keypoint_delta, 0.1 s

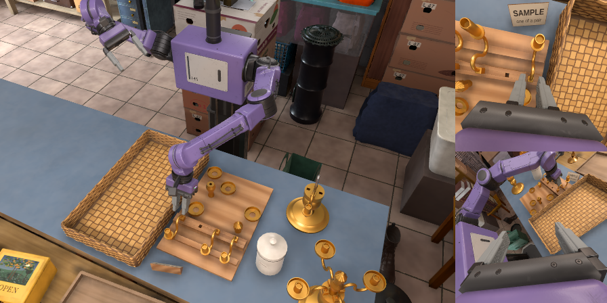R -335 668 1100, 61 66 -45, -73 24 -64, 94. L -154 983 686, -11 96 -26, -91 1 41, 25. Base. Camera 1101, 0 72 70, 100 -1 0

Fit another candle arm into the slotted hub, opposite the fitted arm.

R501500500 L498501499498500500498500500 B500500500
